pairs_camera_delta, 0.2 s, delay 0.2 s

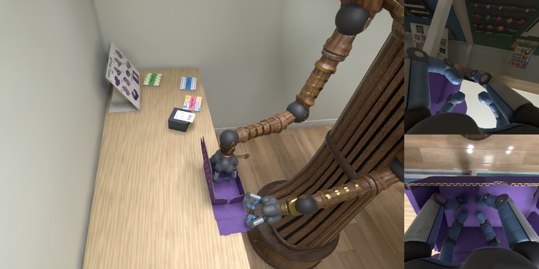R 99 210 1296, -6 68 73, -57 58 -58, 34, tips 0 -27 178, 26 0 178, 0 27 178, -26 0 179. L 196 372 1191, -85 27 45, 39 90 19, 15, tips 0 0 178, 34 0 132, 0 -34 132, -34 0 132. Base. Camera 1107, 5 -68 -73

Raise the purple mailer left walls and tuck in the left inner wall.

R: position x=+0 y=+6 z=+8 rotation rx=-0.3 ry=-0.3 rz=+0.3 grip=+1 thumb thumb_x=+0 thumb_y=-1 thumb_z=+2 index index_x=+1 index_y=+0 index_z=+2 middle middle_x=+0 middle_y=+0 middle_z=+0 ring ring_x=+0 ring_y=+0 ring_z=+0 | L: position x=+0 y=-21 z=-21 rotation rx=-0.2 ry=+2.4 rz=+2.4 grip=-1 thumb thumb_x=+0 thumb_y=+0 thumb_z=+0 index index_x=+0 index_y=+0 index_z=+0 middle middle_x=+0 middle_y=+0 middle_z=+0 ring ring_x=+0 ring_y=+0 ring_z=+0 | base forward=+0 left=+0 turn_left=+0.0
